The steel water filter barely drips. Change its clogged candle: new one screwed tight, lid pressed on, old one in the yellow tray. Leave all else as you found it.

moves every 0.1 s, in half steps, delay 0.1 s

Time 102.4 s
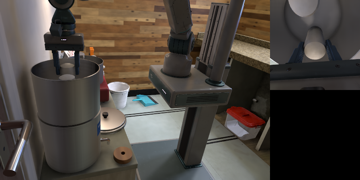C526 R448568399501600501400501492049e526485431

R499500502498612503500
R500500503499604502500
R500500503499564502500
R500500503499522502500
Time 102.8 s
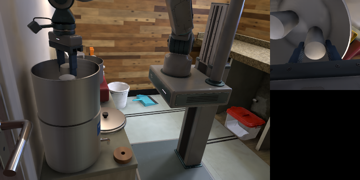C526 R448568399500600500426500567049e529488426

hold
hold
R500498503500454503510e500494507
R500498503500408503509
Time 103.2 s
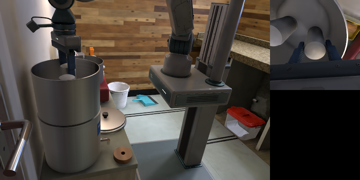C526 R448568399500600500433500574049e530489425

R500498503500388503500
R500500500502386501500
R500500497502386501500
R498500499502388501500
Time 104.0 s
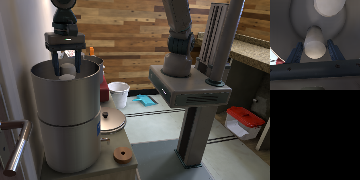C526 R448568400499600500427499432058e524482436

R499498502502388501500
R500498500502388501500
R501500498502388501500
R500500500502390501500
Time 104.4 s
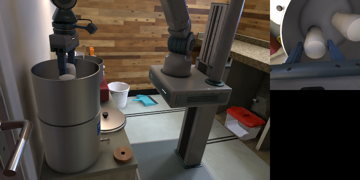C526 R448568400499600500502500400058e521480441

R500500500502390501500e488498516
R500500500503388500500
R500500500503388500500
R499500502502388501500
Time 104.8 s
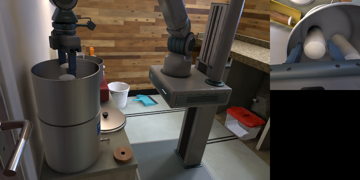C526 R448568399500600500575500434058e518479446

R502500501502388501500
R503500500502388501500
R500500500500390500500
R499500502500390500500
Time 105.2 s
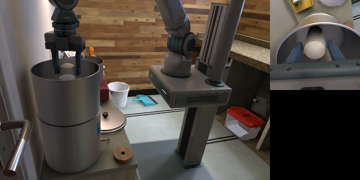C526 R448568399499600500599501512058e514479451

R500500500502388501500
R501500498502388501500e488500513
R500500500502388501500
R500500500502388501500
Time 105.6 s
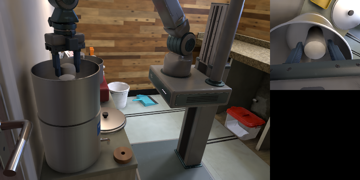C526 R448568399499600500558500582058e510479455

R499500502502390501500
R500500500502398501500
R500500500500434500500
hold
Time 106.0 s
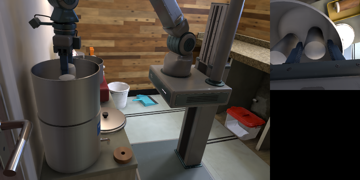C526 R448568399499600500481500598058e507479459

hold
hold
R500500500500546500460
R500502500500592500460
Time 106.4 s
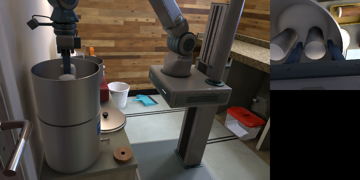C526 R448568399499600499470500595058e506479460

R500502500498612499460
R500502500498612499490
R500500500498612499490
R500500500497612500490e521498475
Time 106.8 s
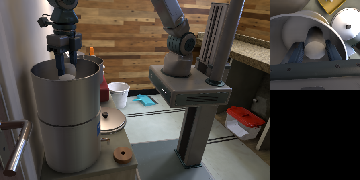C526 R448568400499600500543500590049e509479456

R500500500497612500500
R500500500497612500500
R500500500497612500500
R500500500496612502500
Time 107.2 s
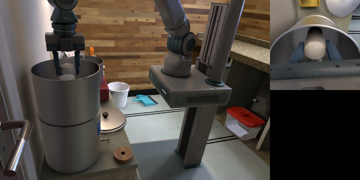C526 R448568400500600501596500528049e513479451

R498500499496612502500
R498500499496612502500
R498500499496612502500e521502475
R498500499497612500500
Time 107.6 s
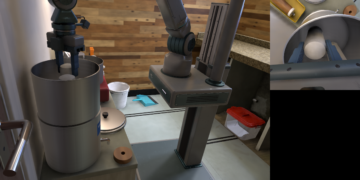C526 R448568400500600501585500447049e516479447

R498500499497612500500
R498500499497610500500
R497500500497610500500
R499500502496612502500
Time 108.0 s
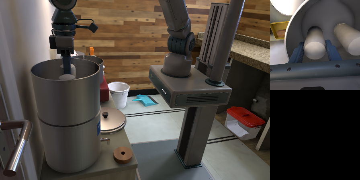C526 R448568400500600501518501402049e520481441

R499500502496612502500
R499500502496612502500
R499500502496612502500e520510473
R499500502496612502500
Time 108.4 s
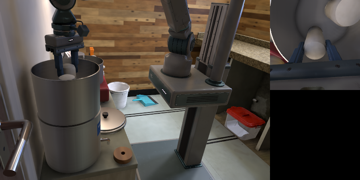C526 R448568399500600501440501420049e523482437

R499500502496612502500
R499500502496612502500
R499500502498612503500
R499500502498612503500
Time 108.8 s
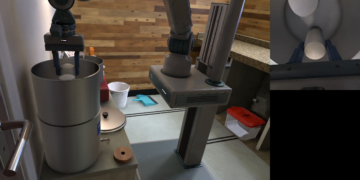C526 R448568399501600501400501492049e526485431

R499500502499612502500
R499500502499604502500e519518471
R499500502499564502500
R500500503499524502500
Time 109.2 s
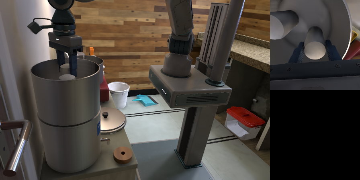C526 R448568399500600500426500567049e529489425

hold
hold
R500500503500452503510
R500498503500406503509
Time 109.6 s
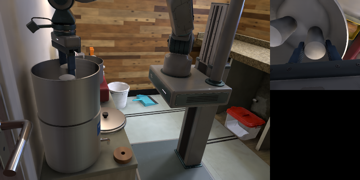C526 R448568399500600500433500575049e530490425

R500498500500388503500
R498498499502388501500
R500500500502388501500
R500500500502388501500
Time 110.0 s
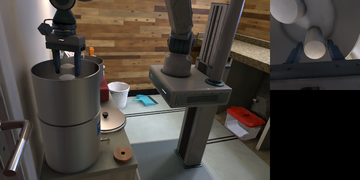C526 R448568400499600500400499508058e527485430

R500498500500388500500e486488522
R500498500500388500500
R500500500502388501500
R500500500502390501500
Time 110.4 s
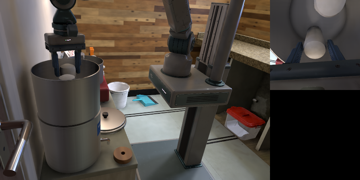C526 R448568399499600500427499431058e524482436

R500500500502390501500
R500500500502388501500
R502500501503388500500
R500500500503388500500
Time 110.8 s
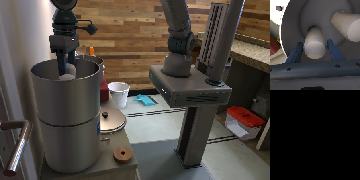C526 R448568400499600500502500400058e521480441

R500498500502388501500
R499498502500390500500e489496519
R499500502502390501500
R498502499502388501500
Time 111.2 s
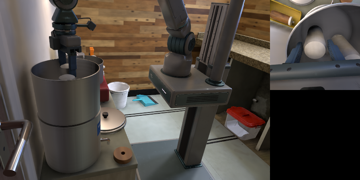C526 R448568400499600500575500434058e517479446

R500500500502388501500
R502500501502388501500
R502500501502388501500
R500500500503390500500
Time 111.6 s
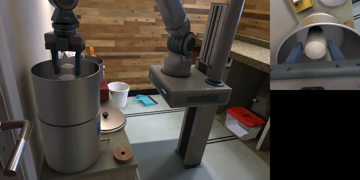C526 R448568400499600500599501512058e514479450

R500500500503390500500
R500500500502388501500
R500500500500388500500
R500500500500388500500e487502515
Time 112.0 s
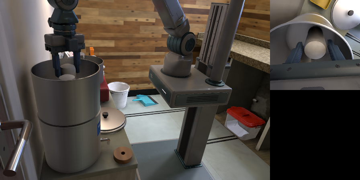C526 R448568399499600500558500582058e510479455

R500500500502388501500
R501500498502396501500
R500500500500436500500
R499500502500478500500
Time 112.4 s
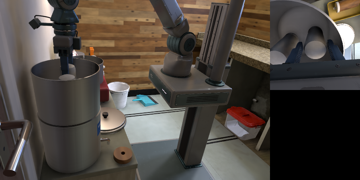C526 R448568399499600500480500598058e507479459

hold
R500500500500500500500
R500500500
R500500500500508500460
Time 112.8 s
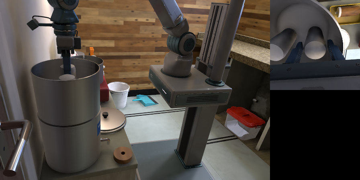C526 R448568399499600500470500595058e506479459

R500500500500546500460
R500502500498588499460
R500502500498608499490
R500502500497612500490
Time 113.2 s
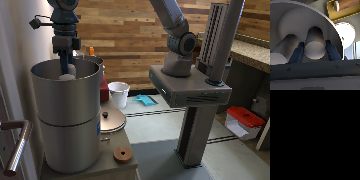C526 R448568400499600500503500600049e508479458

R500502500497612500490
R500502500497612500500
R500502500496612499500
R500500500494612501500
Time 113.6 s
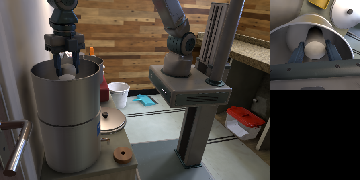C526 R448569400500600501576499565049e511479453

R498500499496612502500e522498477
R498500499497612500500
R498500499497612500500
R498500499496612502500
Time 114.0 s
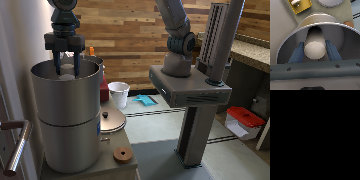C526 R448569400500600501599500487049e515479448

R498500499496612502500
R498500499497612500500
R498500499497612500500
R498500499497612500500e521506475
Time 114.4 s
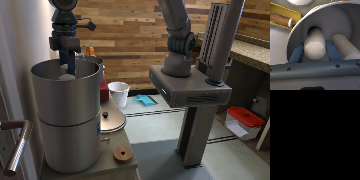C526 R448569400500600501556501417049e518480444

R497500500497610500500
R499500502497610500500
R499500502496612502500
R499500502496612502500
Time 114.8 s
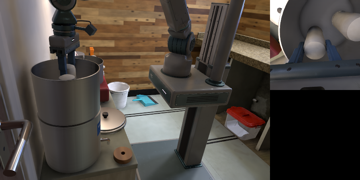C526 R448569399500600501477501403049e522482439

R499500502496612502500
R499500502496612502500e519510474
R499500502496612502500
R499500502496612502500
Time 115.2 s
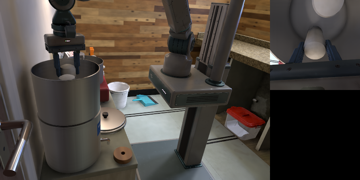C526 R448569399501600501412501452049e525484433

R499500502498612503500
R499500502498612503500
R499500502499612502500
R499500502499604502500e519520471
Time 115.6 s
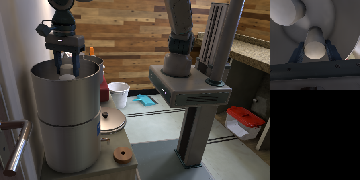C526 R448569399501600500406500533049e528487428

R499500502499564502500
R499500502499524502500
hold
hold
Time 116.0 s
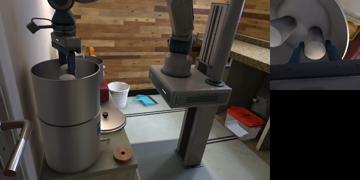C526 R448569399500600500433500574049e530490424

R499500502500456503510
R499498502500414503509
R502498501499398502500
R500498500500396500500
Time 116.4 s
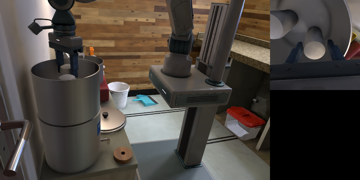C526 R448569400500600500414500551059e529488427

R500500500502396501500
R498500499500398503500
R501500498502398501500
R500498500502398501500e489490519
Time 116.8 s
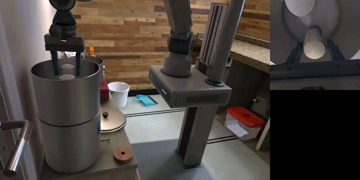C526 R448569400499600500403499476058e526484433

R500500500500398500500
R502500501500398500500
R500500500502398501500
R500498500502398501500
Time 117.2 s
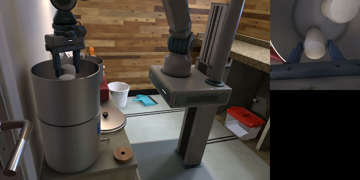C526 R448569400499600500447499415058e523482437

R500498500502398501500
R499500502502398501500
R500500500503398500500
R500500500503396500500e488498516
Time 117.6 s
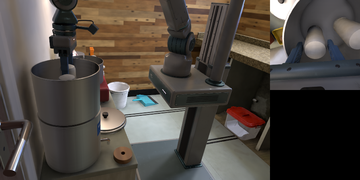C526 R448569400499600500520500402058e520480442

R500500500502396501500
R500500500500398500500
R500500500500398500500
R500500500502398501500
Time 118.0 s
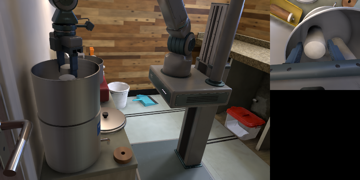C526 R448569399499600500583500444058e517479446

R502500501502398501500
R500500500502398501500
R499500502502398501500
R500500500502404501500
